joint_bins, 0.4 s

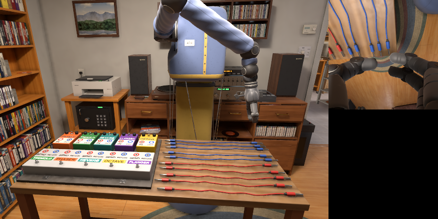R joints 103 -9 -118 107 -52 -5 33, 534 291 137, 11 17 -98, -98 17 -8, 22, tips 0 -23 158, 15 21 160, -15 21 160. Torso joints 814. Base. Camera 1541 -41 537, -94 -13 -33, -13 99 -1

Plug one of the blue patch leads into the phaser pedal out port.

109 119 109 114 145 111 83 37 128 128 128 128 128 128 128 128 128 128 128 128 128
